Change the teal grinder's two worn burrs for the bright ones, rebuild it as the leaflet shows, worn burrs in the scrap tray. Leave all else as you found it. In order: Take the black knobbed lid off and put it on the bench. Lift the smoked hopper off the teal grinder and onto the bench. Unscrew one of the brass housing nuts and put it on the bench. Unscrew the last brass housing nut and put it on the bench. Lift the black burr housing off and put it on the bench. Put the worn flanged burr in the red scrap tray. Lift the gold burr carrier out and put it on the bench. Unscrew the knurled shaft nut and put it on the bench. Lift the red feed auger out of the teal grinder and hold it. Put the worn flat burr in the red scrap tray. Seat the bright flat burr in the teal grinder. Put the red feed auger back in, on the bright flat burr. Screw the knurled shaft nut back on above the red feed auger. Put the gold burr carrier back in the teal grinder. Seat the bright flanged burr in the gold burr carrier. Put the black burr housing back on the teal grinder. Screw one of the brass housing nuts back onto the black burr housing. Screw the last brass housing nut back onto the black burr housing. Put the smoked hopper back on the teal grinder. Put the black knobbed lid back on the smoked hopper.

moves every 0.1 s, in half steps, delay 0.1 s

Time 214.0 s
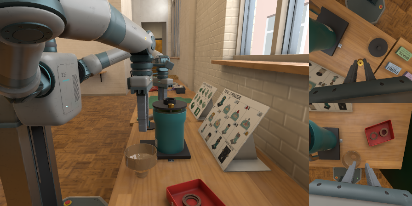C514 R490560395500600501491501400035e454480319 L511572518500600500433500575022e465484587

R490618493498474499500e525558498 L502350466500436500500
R494594498500482500500e522546501 L503358451502448501500
R496558500500488500500 L506382424502456501500
R498530499 L509410397500456500500
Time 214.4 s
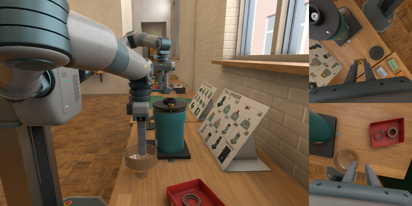C514 R489579393500600500505500400035e457490317 L512549513500600500412500548022e462471583

L513444373500452500500
L517472359500450500500
L517494353500446500500e553462366
L516510357498448499500e550472367
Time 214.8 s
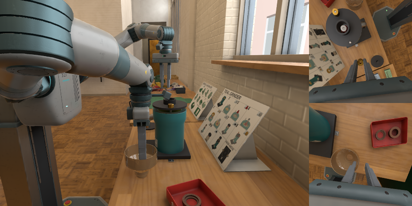C514 R489581393500600500506500400035e458492317 L514540494500600501403499524022e467461567

L512528385498460499500
L506540420
L503536458
L501522483498496499500
